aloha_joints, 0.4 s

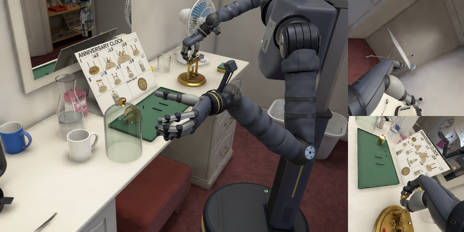R joints 71 97 -97 122 73 -27 5, 412 -382 164, 6 1 -100, 90 42 6, 8, tips 16 34 124, 24 57 125, 6 57 126, -10 43 56, -22 41 51. L joints -10 25 33 130 -20 -53 138, 446 562 390, 97 20 12, 19 -98 10, 96, tips 15 12 123, 21 -106 124, 4 -106 125, -13 -107 122, -28 -104 102. Torso joints 736. Camera 372 1229 762, 5 -86 -51, -99 -9 5
[-0.178, 0.429, 0.580, 2.275, -0.346, -0.919, 2.405, 1.00, 0.015, 0.012, 0.123, 0.021, -0.106, 0.124, 0.004, -0.106, 0.125, -0.013, -0.107, 0.122, -0.028, -0.104, 0.102, 1.247, 1.689, -1.692, 2.127, 1.273, -0.477, 0.096, 0.08, 0.016, 0.034, 0.124, 0.024, 0.057, 0.125, 0.006, 0.057, 0.126, -0.010, 0.043, 0.056, -0.022, 0.041, 0.051, 0.736]

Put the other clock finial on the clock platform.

[-0.176, 0.431, 0.579, 2.274, -0.346, -0.921, 2.404, 1.00, 0.015, 0.012, 0.123, 0.021, -0.106, 0.124, 0.004, -0.106, 0.125, -0.013, -0.107, 0.122, -0.028, -0.104, 0.102, 1.311, 1.733, -1.781, 2.014, 1.497, -0.435, -0.169, 0.00, 0.016, 0.044, 0.121, 0.023, 0.054, 0.124, 0.006, 0.051, 0.123, -0.010, 0.043, 0.056, -0.022, 0.041, 0.051, 0.736]
